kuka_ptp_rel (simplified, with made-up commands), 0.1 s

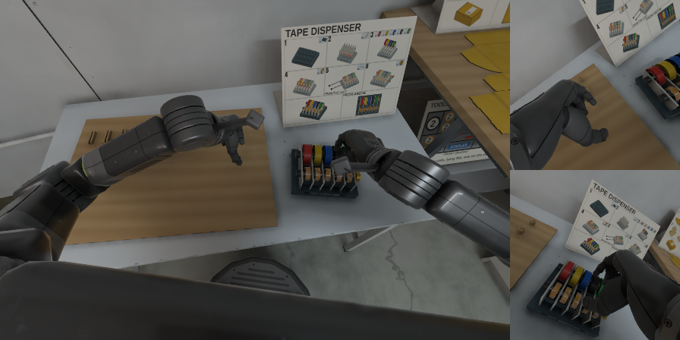R joints 32 53 -50 136 18 -74 67, 407 -157 150, 20 17 -96, 98 5 21, 27, tips 15 17 124, 15 76 125, 6 44 73, -10 40 64, -21 39 59. L joints 43 36 -52 130 32 -95 74, 396 89 158, -6 -24 -97, -100 -6 8, 32, tips 15 -14 124, 15 -79 125, 6 -44 74, -10 -40 67, -21 -39 59. Torso joints 298. Base. Head 7 58. Camera 77 8 622, 50 7 -86, 12 -99 0

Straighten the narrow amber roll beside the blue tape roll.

R: GRIP(27.7)
R: SET_ring({ring_x 0.1, ring_y 0.0, ring_z 1.3})
